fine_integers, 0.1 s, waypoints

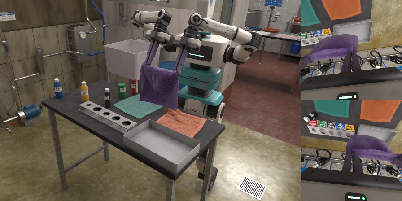R 537 -120 388, 50 -6 -87, 13 99 0, 6. L 560 64 388, 50 -6 -87, 12 99 0, 5. Base. Camera 1604 547 791, -77 -46 -45, -53 85 3
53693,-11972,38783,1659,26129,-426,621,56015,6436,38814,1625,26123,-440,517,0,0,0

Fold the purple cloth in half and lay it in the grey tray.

53652,-12075,38758,1649,26162,-405,604,55982,6488,38795,1577,26157,-388,451,3,-3,-17
